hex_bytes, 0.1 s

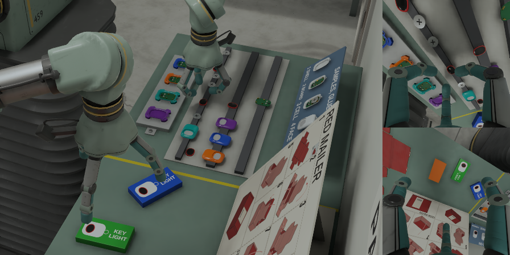R -119 726 687, 0 100 0, 36 0 93, 142, tips 0 -82 147, 71 41 147, -71 41 147. L 42 918 1171, 0 100 0, 95 0 -32, 37, tips 0 26 132, 24 -13 133, -23 -13 133. Camera 946, 1 66 75, 100 -2 0

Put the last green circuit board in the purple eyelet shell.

80080080080080080000080080080080080080080080080085F9518027F9801824BD2800800800800800800800800800
